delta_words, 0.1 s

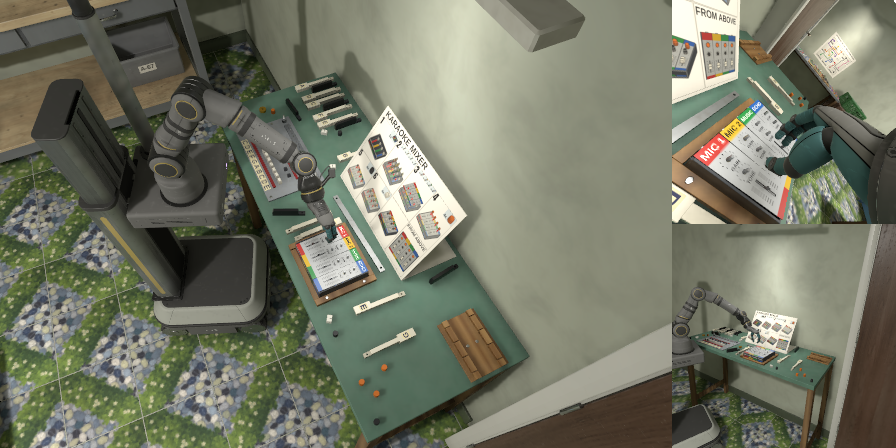R -12 1136 650, 5 99 -10, 41 -11 -91, 27, tips 12 20 104, 20 59 106, 5 59 105. Base. Camera 1247, 1 86 51, 100 -1 0

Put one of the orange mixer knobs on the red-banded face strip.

R left 28 down 1 away 72 tipaway 1 cw 1t500500500i500500500m500500500
